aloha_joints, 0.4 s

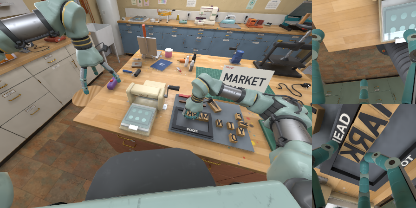R joints 68 49 -73 116 -143 118 44, 440 -236 46, 0 0 -100, -94 34 0, 36, tips 0 -58 146, 9 4 146, -9 6 147. L joints 111 37 -96 88 -114 120 -80, 531 217 264, 0 0 -100, 0 -100 0, 142, tips 0 82 147, 71 -41 147, -71 -41 147. Torso joints 387. Base. Camera 105 -7 560, 66 -6 -75, -9 -100 0
[1.939, 0.646, -1.682, 1.534, -1.993, 2.088, -1.391, 1.00, 0.000, 0.082, 0.147, 0.071, -0.041, 0.147, -0.071, -0.041, 0.147, 1.184, 0.852, -1.270, 2.019, -2.498, 2.060, 0.768, 0.26, 0.000, -0.058, 0.146, 0.009, 0.004, 0.146, -0.009, 0.006, 0.147, 0.387, 0.000, 0.000, 0.000]

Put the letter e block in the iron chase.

[1.939, 0.646, -1.682, 1.535, -1.993, 2.088, -1.391, 1.00, 0.000, 0.082, 0.147, 0.071, -0.041, 0.147, -0.071, -0.041, 0.147, 1.207, 0.855, -1.269, 2.029, -2.485, 2.079, 0.757, 0.24, 0.000, -0.056, 0.146, 0.009, 0.004, 0.146, -0.009, 0.005, 0.147, 0.387, 0.000, 0.000, 0.000]
